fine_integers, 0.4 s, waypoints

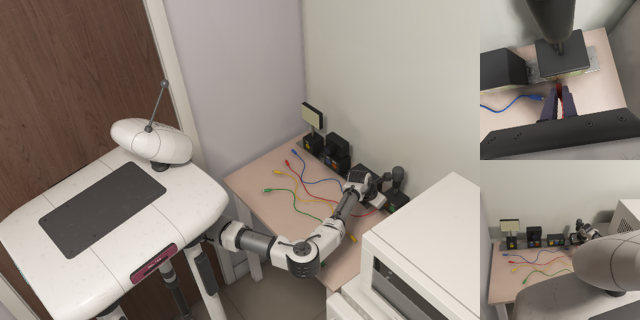R 794 -293 52, 45 -7 -89, -14 -99 1, 10. Base. Camera -215 -918 1378, 43 61 -67, 73 -67 -14
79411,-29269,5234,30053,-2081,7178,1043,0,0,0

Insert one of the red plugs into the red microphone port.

80562,-29491,5239,29953,-2061,7305,38,-3,-4,0
